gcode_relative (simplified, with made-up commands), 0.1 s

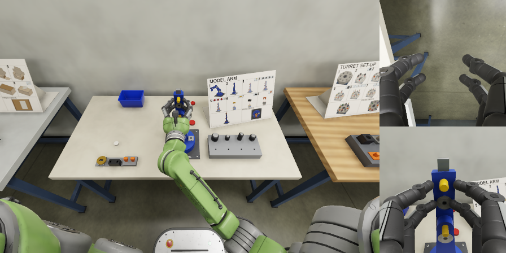R 566 44 356, 100 -1 0, -1 -100 -1, 29, tips 19 -21 146, 18 24 146, -18 18 147, -18 -18 147. L 186 604 202, 0 -1 -100, -100 0 0, 58, tips 18 37 146, 18 -37 147, -18 -37 147, -18 37 147. Base. Head 0 52. Camera 107 2 804, 61 -1 -79, -1 -100 0

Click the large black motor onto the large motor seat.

T1 G91 G1 X0.0 Y0.0 Z0.0 A0.0 B0.0 C0.0 S26.6
T1 M100 (index) 0.0 -1.2 -0.6
T2 G91 G1 X0.0 Y0.0 Z0.0 A0.0 B0.0 C0.0 S58.3
